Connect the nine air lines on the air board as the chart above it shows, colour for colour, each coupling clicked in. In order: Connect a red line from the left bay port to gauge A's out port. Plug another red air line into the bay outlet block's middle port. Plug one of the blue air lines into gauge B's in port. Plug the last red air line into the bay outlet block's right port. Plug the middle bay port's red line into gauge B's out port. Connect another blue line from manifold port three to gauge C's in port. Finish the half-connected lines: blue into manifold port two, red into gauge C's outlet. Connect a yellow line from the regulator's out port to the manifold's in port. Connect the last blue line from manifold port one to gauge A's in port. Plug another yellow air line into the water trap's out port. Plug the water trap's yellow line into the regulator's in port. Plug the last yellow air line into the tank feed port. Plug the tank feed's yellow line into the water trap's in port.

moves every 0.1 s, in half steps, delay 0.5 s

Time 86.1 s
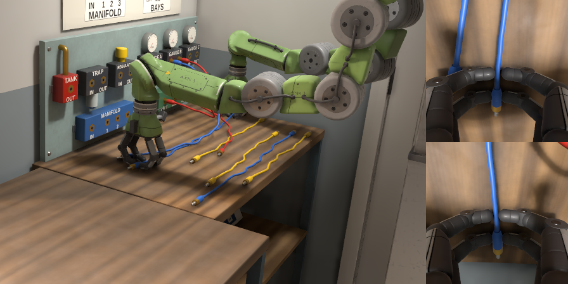C518 R527644754500600500407500538005t518488630i518510630m482514631r482486631e585579702 L464644622500600500584500446006t519512630i518490630m482486631r482514631e536582595

Rt500520485i500471476m500472478r500528478 Lt500482486i500527477m500527481r500473481
Lt500480485i500529475m500528479r500472479
Rm500474480 Li500528477m500527480
Rr500528480 Lt499481486r500474481
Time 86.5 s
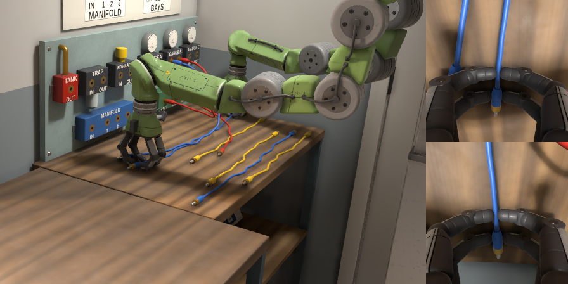C518 R527644754500600500407500538003t518489631i518509631m482514630r482486631e585579703 L464644622500600500584500446002t519510632i518492632m482485631r482515631e536582595

hold
hold
hold
R502492498 L500492498
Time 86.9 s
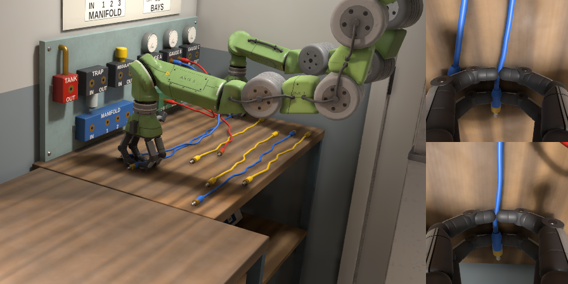C518 R527645754500600500407500538000t518492629i518507629m482511628r482488628e585579702 L464645622500600500584500446000t519509629i518494629m482488629r482511628e537583595

R502482498 L500482498
R502462498m500473480 L502470502500504500500
R502444498 L503464506500508500500
R500426498500492500500 L504460515502514502500
R494414497500484500500 L505464525502522502500
R486410496500470500500 L506470537503534504500
